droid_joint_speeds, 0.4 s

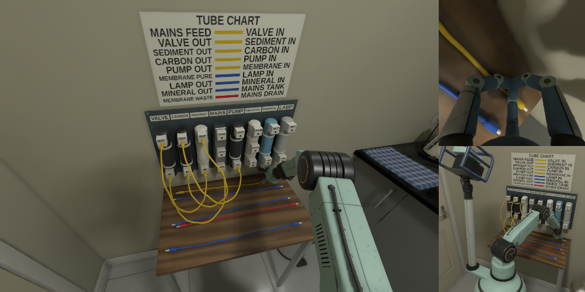R joints 18 57 75 64 15 -19, 700 -180 812, 58 2 -81, 45 -85 29, 0, tips 0 -5 132, 5 3 132, -5 4 132. Torso joints 281. Base. Head -8 36. Camera 59 198 1547, 80 -11 -59, -14 -99 0

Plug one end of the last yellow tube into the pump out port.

[0.00, -0.02, 0.02, -0.01, 0.00, 0.01, 0.74, 0.000, 0.000, 0.000, 0.000, 0.001, -0.002, 0.000, 0.000, 0.000, 0.000, 0.000, 0.000, 0.000, 0.00, 0.00]
